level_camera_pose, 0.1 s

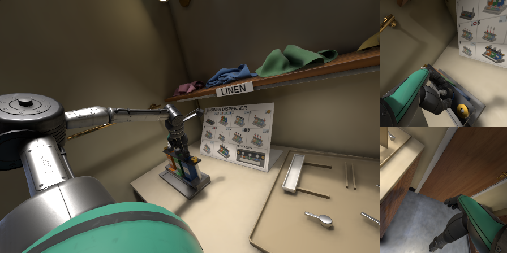R 372 345 -166, 0 100 0, 91 0 41, 96, tips 15 -12 123, 21 106 124, 4 106 125, -13 107 122, -28 104 102. L -99 278 588, 0 100 -1, 29 -1 -96, 26, tips 17 -25 124, 24 -66 125, 6 -66 125, -10 -43 56, -22 -42 51. Base. Head 67 9. Camera 439, -8 27 96, 96 27 0
R593586209500600500591500541096t500500500i500500500m500500500r500500500l500500500 L475569397500600499529499404026t500500500i500500500m500500500r500500500l500500500 B500500500 E500500

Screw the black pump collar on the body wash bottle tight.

R593586208 L475569397501600499483500402011t498483495i499507498m500509497l501501501
